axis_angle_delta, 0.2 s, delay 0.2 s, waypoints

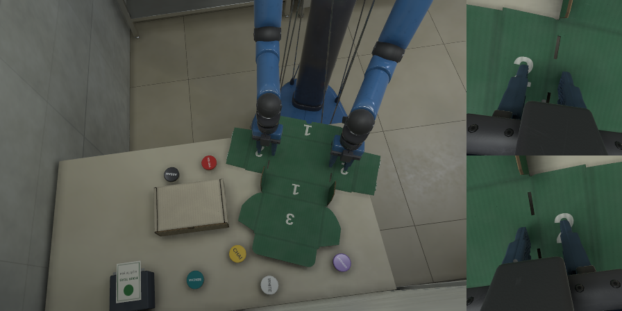R 486 -129 52, 22 4 -97, 0 -100 -4, 40. L 487 124 51, 22 -4 -97, -1 -100 4, 40. Base. Camera 976 -57 1159, -37 -15 -92, -24 97 -7

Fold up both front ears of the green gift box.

right position: -8.3 -4.1 -1.0; rotation: 0.27 0.96 0.05 7.9
left position: -8.2 4.2 -1.0; rotation: -0.29 0.96 -0.05 8.0
base: 0.1 0.0 0.0
